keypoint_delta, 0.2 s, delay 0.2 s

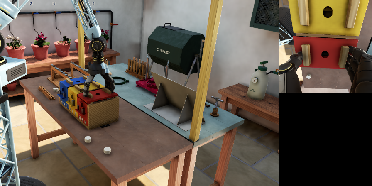R -202 636 1474, 0 100 -1, 78 0 62, 134, tips 0 -81 176, 30 77 178, 0 77 178, -30 76 178. Base. Camera 832, 3 40 92, 100 -7 0

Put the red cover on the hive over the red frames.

R500506500511499509488499490t500533503i500482502m500481502r500482502 B500500500
